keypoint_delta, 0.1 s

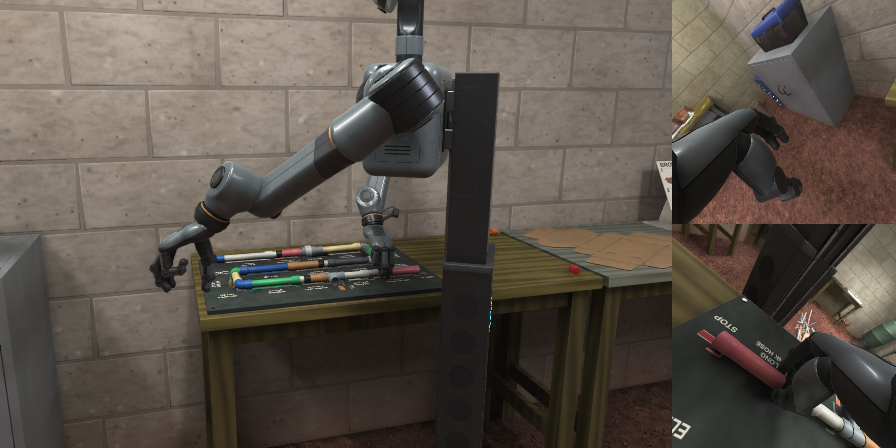R 140 514 1589, -2 100 -1, 26 0 -97, 17, tips 17 29 123, 25 62 125, 6 63 124, -14 43 56. L -282 358 1029, 0 100 -1, 99 0 -15, 56, tips 16 -11 123, 27 -83 124, 6 -83 124, -13 -40 67. Base. Camera 543, 0 23 97, 100 0 0

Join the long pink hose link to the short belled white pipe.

R493500498503500485496500514t504531488i498481493m500487494r500500500 L500500500504500500495500501t500500500i500500500m500500500r500500500 B500500500
